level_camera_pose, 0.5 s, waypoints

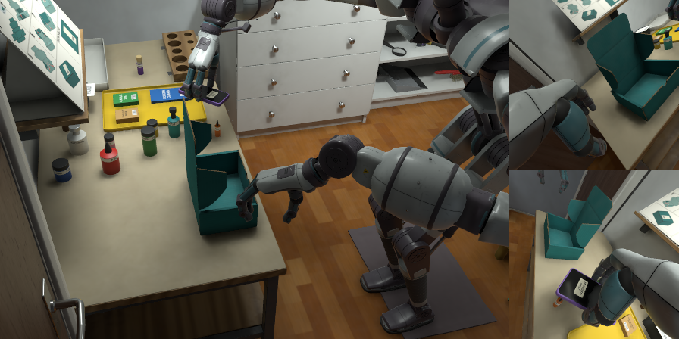R -136 945 1463, -7 100 -2, -44 -5 -90, 67, tips 21 13 153, 30 100 154, 6 101 154. L 56 932 920, -14 99 0, 99 14 -8, 70, tips 22 -13 153, 29 -103 155, 6 -103 154. Base. Camera 1913, 2 66 76, 100 -2 0
R466736616493600498456495410067t500500500i500500500m500500500 L514733480486599500599514492070t500500500i500500500m500500500 B500500500

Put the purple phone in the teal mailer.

R484736604488599496414488451052t501513499i500492499m500496499 L514733480486599500599514492069
